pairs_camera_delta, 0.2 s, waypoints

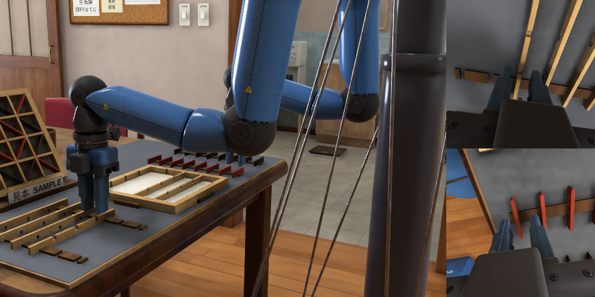R 35 32 1379, -2 97 23, -88 -12 46, 26. L -259 114 1015, -1 97 23, -88 -12 45, 26. Base. Camera 1120, 1 -97 -23

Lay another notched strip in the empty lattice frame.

R: position x=+0 y=+0 z=+0 | L: position x=-19 y=+12 z=-33 rotation rx=-0.1 ry=-0.1 rz=+0.1 | base forward=+0 left=+0 turn_left=+0.0
